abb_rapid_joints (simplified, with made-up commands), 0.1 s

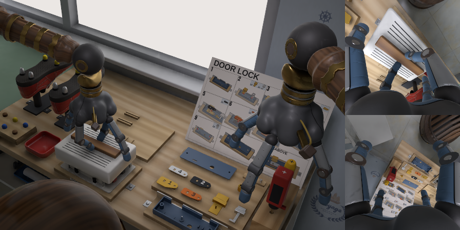R joints 55 102 -77 115 106 -96 -28, 594 -228 345, 0 0 -100, 0 100 0, 195, tips 0 -110 179, 109 0 179, 0 109 179, -109 0 179. L joints 68 95 -103 131 85 -77 75, 509 305 122, 0 0 -100, -98 -22 0, 23, tips 0 23 177, 116 0 177, -1 -20 176, -116 0 177. Torso joints 275. Base. Camera -8 -479 936, 58 54 -61, 70 -71 5
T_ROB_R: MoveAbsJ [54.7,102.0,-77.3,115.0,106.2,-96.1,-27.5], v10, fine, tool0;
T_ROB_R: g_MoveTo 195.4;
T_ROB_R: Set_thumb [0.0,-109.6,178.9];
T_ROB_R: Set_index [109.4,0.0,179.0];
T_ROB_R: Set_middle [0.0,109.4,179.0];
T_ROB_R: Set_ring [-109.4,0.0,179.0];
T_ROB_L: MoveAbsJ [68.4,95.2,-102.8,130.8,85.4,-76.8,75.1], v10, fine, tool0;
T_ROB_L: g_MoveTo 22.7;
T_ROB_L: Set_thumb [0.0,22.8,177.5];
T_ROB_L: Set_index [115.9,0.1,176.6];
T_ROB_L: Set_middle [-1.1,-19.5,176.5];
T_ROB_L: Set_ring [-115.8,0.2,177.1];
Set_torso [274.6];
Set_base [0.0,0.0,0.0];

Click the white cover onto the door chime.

T_ROB_L: MoveAbsJ [68.1,94.7,-103.7,130.8,83.9,-76.5,74.1], v40, fine, tool0;
T_ROB_L: g_MoveTo 7.9;
T_ROB_L: Set_thumb [0.0,-14.2,149.5];
T_ROB_L: Set_index [115.5,0.1,176.8];
T_ROB_L: Set_middle [-0.1,28.5,133.5];
T_ROB_L: Set_ring [-115.2,0.2,177.4];
Set_base [-0.1,-0.1,0.0];
